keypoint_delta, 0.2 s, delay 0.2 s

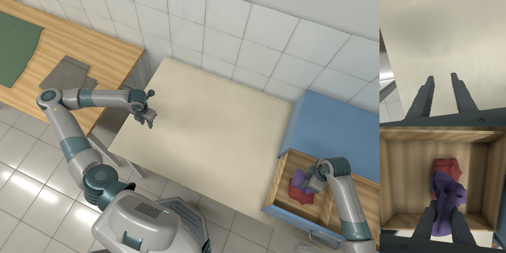R 512 1098 210, -1 100 0, -53 0 -85, 28. L -220 1152 516, 0 100 0, 90 0 -43, 36. Base. Camera 1264, 0 92 40, 100 0 0

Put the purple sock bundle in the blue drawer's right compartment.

R626501438498499498507499503 L500500500 B500500500
